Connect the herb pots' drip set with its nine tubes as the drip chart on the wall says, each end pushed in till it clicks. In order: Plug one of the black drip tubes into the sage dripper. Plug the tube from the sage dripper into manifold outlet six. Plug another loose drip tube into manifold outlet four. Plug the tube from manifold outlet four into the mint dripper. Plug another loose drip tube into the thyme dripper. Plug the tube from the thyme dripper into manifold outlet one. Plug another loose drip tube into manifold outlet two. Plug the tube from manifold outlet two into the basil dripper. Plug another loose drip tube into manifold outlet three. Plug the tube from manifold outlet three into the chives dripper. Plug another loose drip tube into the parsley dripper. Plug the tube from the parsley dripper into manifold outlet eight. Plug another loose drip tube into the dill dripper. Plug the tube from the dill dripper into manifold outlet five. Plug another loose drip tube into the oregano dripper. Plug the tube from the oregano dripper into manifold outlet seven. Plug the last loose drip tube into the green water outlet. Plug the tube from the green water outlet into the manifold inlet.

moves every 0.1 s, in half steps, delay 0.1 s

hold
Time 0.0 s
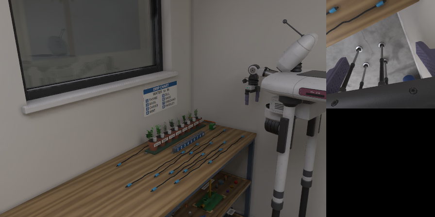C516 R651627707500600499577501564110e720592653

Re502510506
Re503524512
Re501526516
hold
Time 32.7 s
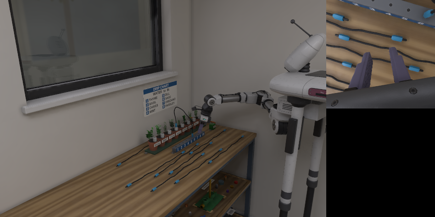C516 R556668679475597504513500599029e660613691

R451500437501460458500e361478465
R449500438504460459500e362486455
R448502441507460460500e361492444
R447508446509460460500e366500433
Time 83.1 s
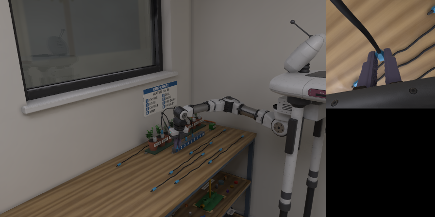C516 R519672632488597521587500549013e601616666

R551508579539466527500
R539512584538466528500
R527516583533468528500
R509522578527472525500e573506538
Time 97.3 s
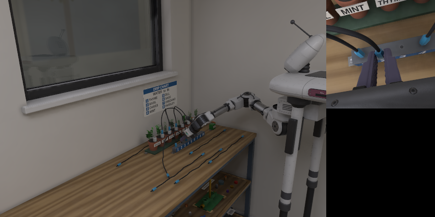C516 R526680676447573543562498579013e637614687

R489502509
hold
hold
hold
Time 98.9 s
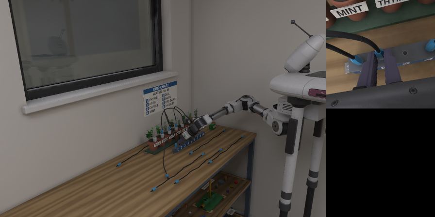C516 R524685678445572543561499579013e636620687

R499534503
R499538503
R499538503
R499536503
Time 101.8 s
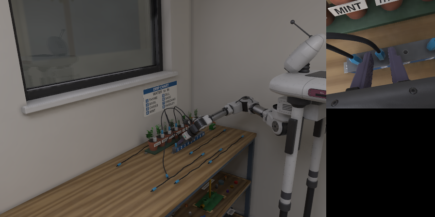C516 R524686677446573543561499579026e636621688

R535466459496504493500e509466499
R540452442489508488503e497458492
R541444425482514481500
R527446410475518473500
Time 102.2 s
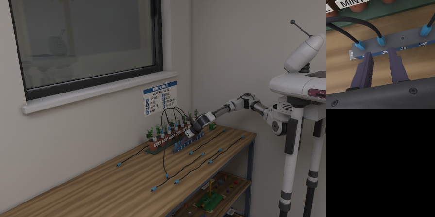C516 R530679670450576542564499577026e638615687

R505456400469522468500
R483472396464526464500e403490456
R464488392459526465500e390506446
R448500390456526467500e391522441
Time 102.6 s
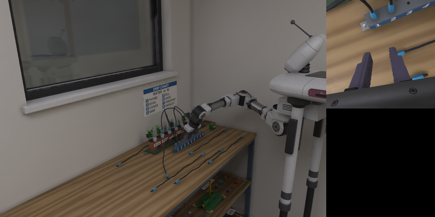C516 R532670649477593528576499565029e619610678

R439510391456526470500e390536432
R435514392455526472500e399544428
R433516393454526475500e408546424
R434516395453526476500
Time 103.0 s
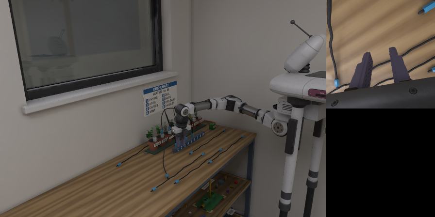C516 R521671629498600504585499552029e603616668

R434516395452526479500
R437520398452526482500
R443528404453526483500
R452534417455524487500e464550440
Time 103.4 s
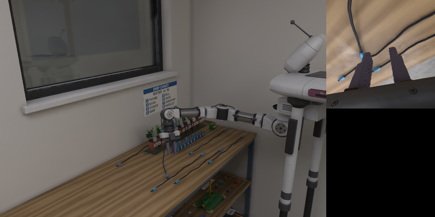C516 R509675608512595470593499536029e588627651

R466540434460520491500
R477538455467516493500
R491536472476512497500
R497524488487508499500
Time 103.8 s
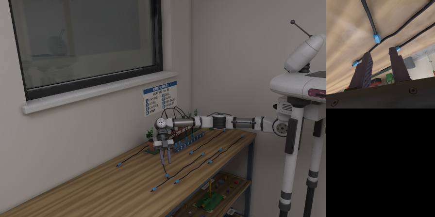C516 R501683593514580441598499521029e582639641

hold
hold
hold
R501512494
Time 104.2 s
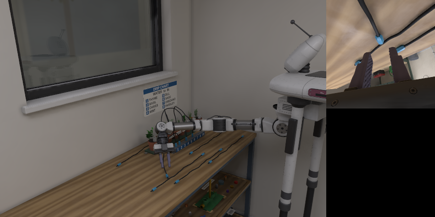C516 R501685592512577438598500519029e583640642

R503524486
R506538477
R505544475498500501500
R504538481
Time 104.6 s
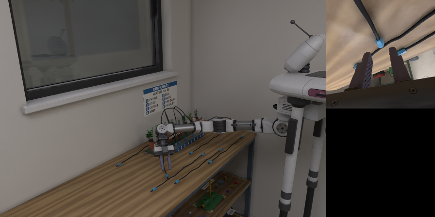C516 R502690589512578438598500519029e583643642

R502524489
hold
hold
R500500500
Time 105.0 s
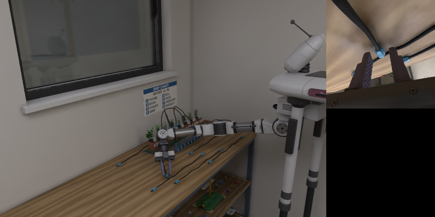C516 R502695586512577437598500519029e584646641

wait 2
R500502500
R500504500
R500506500502498499500
R500506500
R500504500
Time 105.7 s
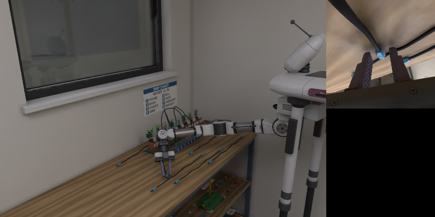C516 R502696586513577438598500520029e583646640

hold
R500502500500500500471
hold
hold
hold
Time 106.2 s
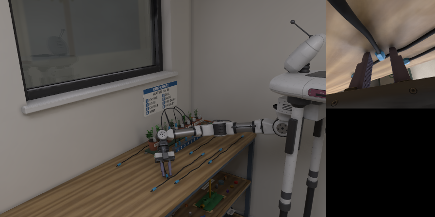C516 R502696586513578438598500520029e583646640

hold
hold
R500498500
R500484500e500484507
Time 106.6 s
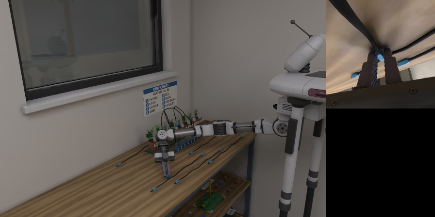C516 R502696586513578438598499520013e583646640

R500466500e498478508
R500454500
R502458499
R500472500
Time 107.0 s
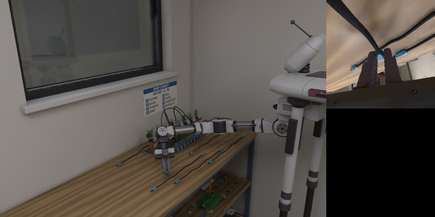C516 R502690586513578438598500520013e583643641

hold
hold
hold
R501492504506498501500
R504480509512494504500
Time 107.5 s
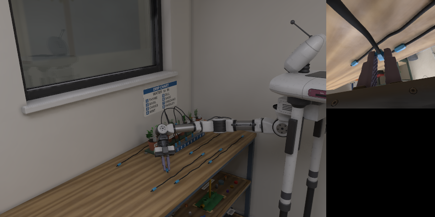C516 R502687586513578438598500520013e583641642

R505464518523488506500
R508452526533484509500
R512442535542480513500
R515440548549476515500e504420509
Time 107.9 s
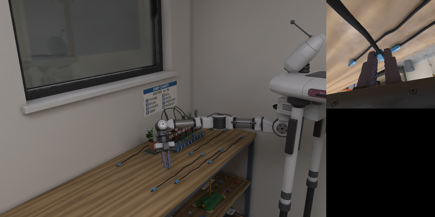C516 R503681590513586451596500527013e582635642

R517448558550474517500e511422517
R518458567549474520500e522432529
R522472577549474523500e532446544
R524482583548474525500e543450553
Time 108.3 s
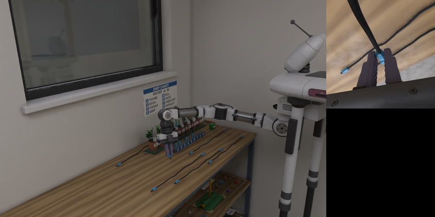C516 R506671601507599484590500543013e585620646

R525486584545474528500e548452557
R525488584543474529500e557454560
R523488585543474532500
R523488585542476534500
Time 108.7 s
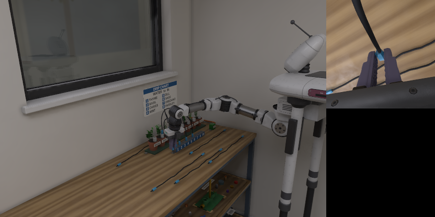C516 R512667620484597519579501562013e598608661

R523488585539476534500
R519488583537476533500e573468552
R504490582530480530500e565478543
R486492577524484525500e547490531
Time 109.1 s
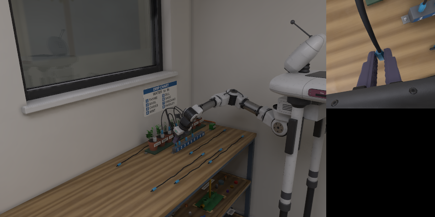C516 R515665635460584537569500573013e609603669

R462498573516490516500e525506519
R443498569508494509500e503514508
R427500568503498505500e483522497
R419500566e473524489
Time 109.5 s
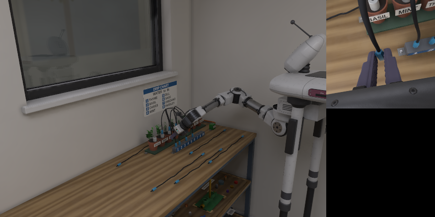C516 R507664652447573543562500578013e614604673

R416502566e463526481
R418500564e461526478
R427498556e463526477
R437500547e466526477
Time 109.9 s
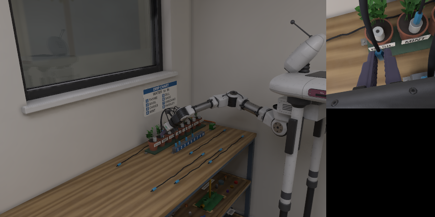C516 R491664665446573543562499579013e606610669

R455500533e472518480
R470500523e484512487
R485500510e493504493
hold
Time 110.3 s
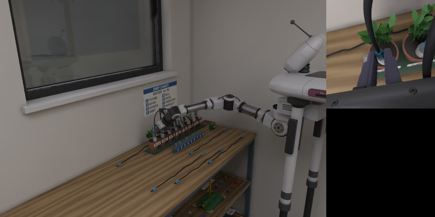C516 R482664672446572543562500579013e602613666

hold
hold
hold
R500504500
R498512501501500502500
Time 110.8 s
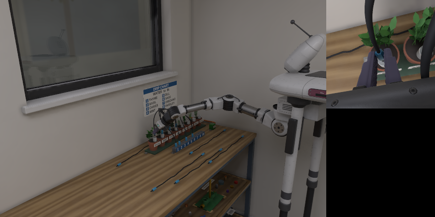C516 R482664672446572543562500579013e602612666

R498518501
R498522501
R500522500
R500524500
